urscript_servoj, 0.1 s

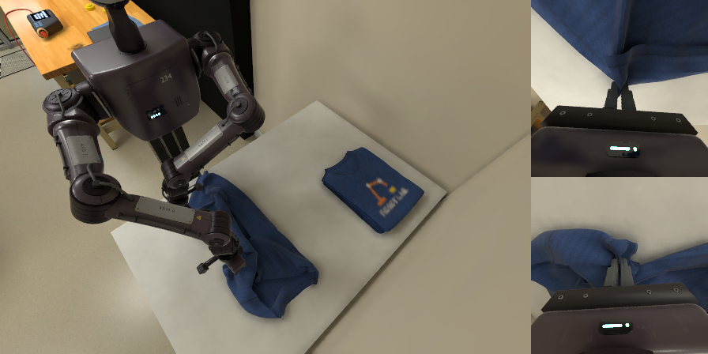R joints 89 14 -119 65 -59 7 52, 589 -110 35, 9 0 -100, -100 -4 -9, 4. L joints 86 -10 -117 93 -50 -15 101, 326 -167 25, 10 -26 -96, 99 2 10, 6. Torso joints 759. Base. Camera 819 -166 942, -41 35 -84, 65 76 0
servoj([1.5502, 0.2480, -2.0775, 1.1320, -1.0370, 0.1141, 0.9093]) # right
rq_move(245) # right
servoj([1.4939, -0.1826, -2.0504, 1.6207, -0.8716, -0.2598, 1.7602]) # left
rq_move(240) # left
set_torso([0.759])
set_base([0.000, 0.000, 0.0000])

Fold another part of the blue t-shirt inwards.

servoj([1.5493, 0.2465, -2.0785, 1.1296, -1.0360, 0.1154, 0.9059]) # right
rq_move(255) # right
servoj([1.5026, -0.1793, -2.0470, 1.6431, -0.8682, -0.2388, 1.7733]) # left
rq_move(238) # left
